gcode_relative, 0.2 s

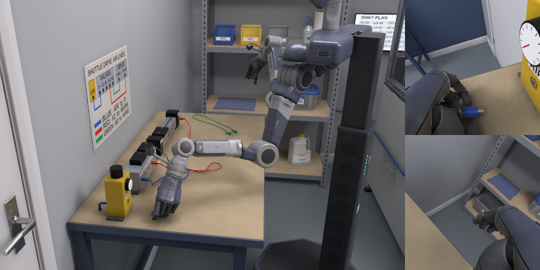R 460 -239 228, 15 14 -98, 71 -71 0, 96, tips 15 -12 123, 21 106 124, 4 106 125, -13 107 122, -28 104 102. L 336 723 -1, 31 19 -93, 53 -85 0, 15, tips 15 -26 106, 17 -68 108, 7 -43 69, -10 -41 60, -22 -40 54. Base. Camera -366 1553 725, 49 -78 -38, -85 -53 0

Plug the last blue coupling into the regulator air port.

T2 G91 G1 X0.6 Y-0.2 Z1.8 A0.0 B0.0 C0.0 S11.9
T2 M100 (thumb) 2.5 -3.6 0.5
T2 M100 (index) 0.0 4.4 -0.3
T2 M100 (middle) -1.0 -0.3 3.4
T2 M100 (ring) 0.0 0.1 4.1
T2 M100 (little) 0.1 0.2 3.0
